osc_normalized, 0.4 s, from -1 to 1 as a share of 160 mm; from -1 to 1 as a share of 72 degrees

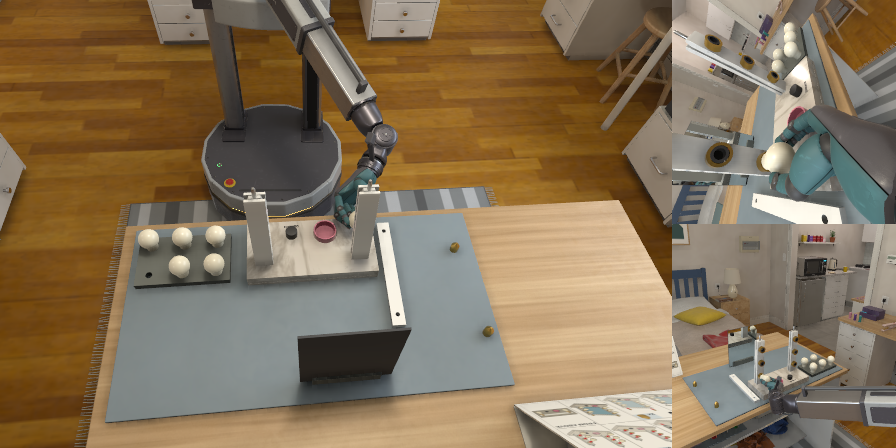R 805 263 90, 99 14 -1, 12 -90 -43, 36, tips 10 18 122, 25 67 123, 7 69 123, -8 28 64, -17 31 56. Base. Camera 1414 148 973, -56 6 -83, 4 100 5

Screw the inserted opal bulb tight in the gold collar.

[0.000, 0.003, -0.003, 0.042, 0.004, 0.000, 0.56, 0.014, 0.009, -0.006, 0.000, 0.000, 0.000, -0.003, -0.006, -0.006, 0.000, 0.000, 0.000, 0.000, 0.000, 0.000, 0.000, 0.000, 0.000]
